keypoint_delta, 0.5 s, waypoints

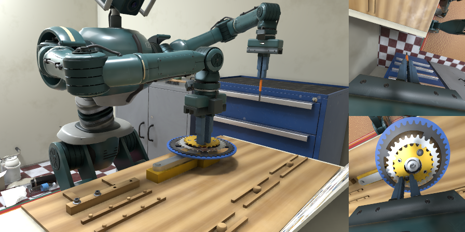R 87 238 750, 1 100 -1, 77 0 64, 15. L 313 88 1052, 0 100 0, -76 0 65, 4. Base. Camera 321, 1 23 97, 100 -4 0

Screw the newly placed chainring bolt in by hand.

R501500499535500490462500512 L500500500504500497497500503 B500500500
